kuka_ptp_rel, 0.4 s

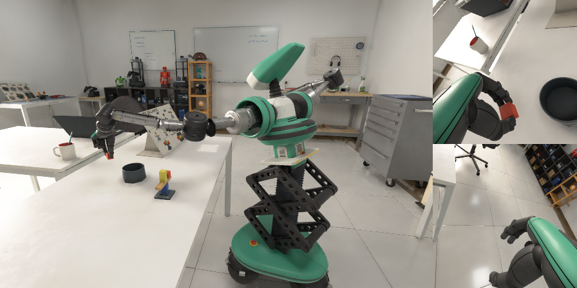R joints 52 135 -48 137 100 -28 21, 399 -403 132, 0 -1 -100, 100 0 0, 60, tips 15 9 124, 24 84 125, 6 85 125, -10 40 66, -21 39 59. L joints 75 87 -40 43 102 -75 -48, 436 751 154, 0 0 -100, -100 0 0, 20, tips 15 -28 124, 23 -62 125, 6 -63 125, -11 -42 56, -22 -42 51. Torso joints 130. Base. Camera -526 1008 497, 69 -64 -32, -68 -73 0

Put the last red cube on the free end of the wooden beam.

R: PTP_REL {A1 0.13, A2 0.26, A3 0.08, A4 0.29, A5 -0.03, A6 0.00, A7 0.18}
R: GRIP(60.3)
L: PTP_REL {A1 0.15, A2 -0.17, A3 0.10, A4 -0.49, A5 -0.09, A6 -0.16, A7 -0.34}
L: GRIP(5.0)
SET_base({forward -5.3, left -81.9, turn_left 11.83})
